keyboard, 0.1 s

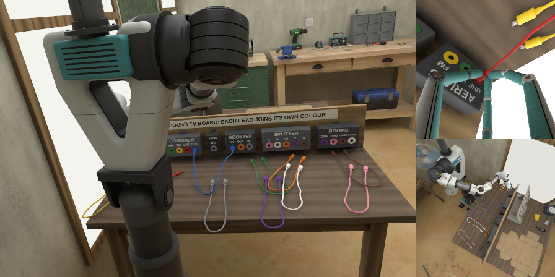R -380 550 1188, -1 90 44, -99 4 -11, 8, tips 0 -13 197, 7 7 198, -2 7 197. Base. Camera 616, -5 40 92, 99 11 0

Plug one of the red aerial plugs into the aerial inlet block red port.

> x3 thumb 0 -8 2 index 9 7 5 middle -7 7 5
